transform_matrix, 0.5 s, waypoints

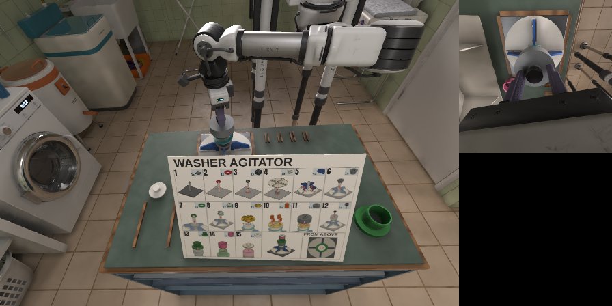R 509 -326 197, 0 0 -100, -98 -22 1, 42. Base. Camera 996 -269 627, -62 -5 -78, 0 100 -7
matrix: 0.216 -0.976 -0.004 0.509 -0.976 -0.216 -0.004 -0.326 0.003 0.005 -1.000 0.197; gripper: 0.042
base: 0.000 0.000 0.000

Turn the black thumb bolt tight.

matrix: 0.992 -0.129 -0.004 0.510 -0.129 -0.992 0.000 -0.325 -0.004 0.000 -1.000 0.196
